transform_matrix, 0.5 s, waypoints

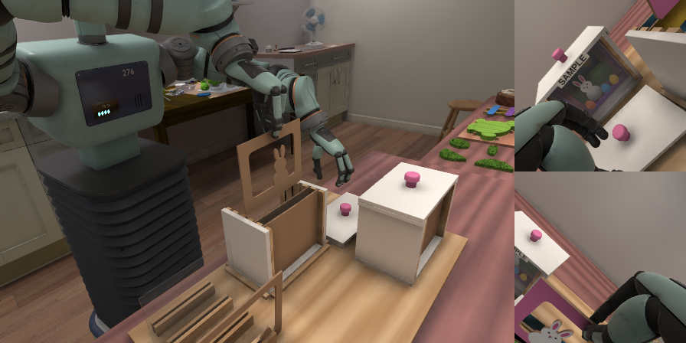R 601 -30 1048, 7 2 -100, 98 -20 7, 0, tips 13 32 105, 14 44 106, 5 37 59. L 611 171 877, 0 0 -100, -99 12 0, 38, tips 13 -14 104, 18 -64 105, 4 -65 105. Base. Camera 877 -419 1207, -56 70 -43, 80 60 -7
right matrix: 0.195 0.978 0.073 0.601 0.980 -0.197 0.021 -0.030 0.035 0.067 -0.997 1.048; gripper: 0.000; thumb: 0.013 0.032 0.105; index: 0.014 0.044 0.106; middle: 0.005 0.037 0.059
left matrix: -0.119 -0.993 0.000 0.611 -0.993 0.119 -0.002 0.171 0.002 0.000 -1.000 0.877; gripper: 0.038; thumb: 0.013 -0.014 0.104; index: 0.018 -0.064 0.105; middle: 0.004 -0.065 0.105
base: 0.000 0.000 0.000

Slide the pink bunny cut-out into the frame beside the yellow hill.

right matrix: 0.197 0.977 0.075 0.602 0.979 -0.200 0.028 -0.029 0.042 0.068 -0.997 1.039; thumb: 0.013 0.036 0.105; index: 0.014 0.042 0.105
left matrix: -0.119 -0.993 0.000 0.611 -0.993 0.119 -0.001 0.171 0.001 0.000 -1.000 0.877
base: 0.000 0.000 0.001
